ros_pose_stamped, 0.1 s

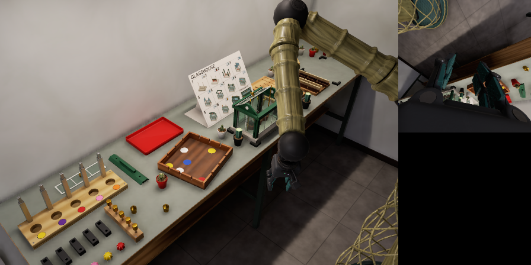R 582 -230 275, -12 -27 -95, 92 -40 0, 50. Base. Camera 1126 432 1134, -28 -73 -62, -93 36 0
pose: {position: {x: 0.5822, y: -0.2298, z: 0.2754}, orientation: {x: 0.826, y: 0.543, z: -0.127, w: 0.082}}
gripper: {position: 0.0501}
base: {forward: 0.0000, left: 0.0000, turn_left: 0.000}

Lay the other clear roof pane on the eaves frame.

pose: {position: {x: 0.5822, y: -0.2299, z: 0.2753}, orientation: {x: 0.826, y: 0.543, z: -0.128, w: 0.082}}
base: {forward: 0.0617, left: -0.0006, turn_left: -0.020}
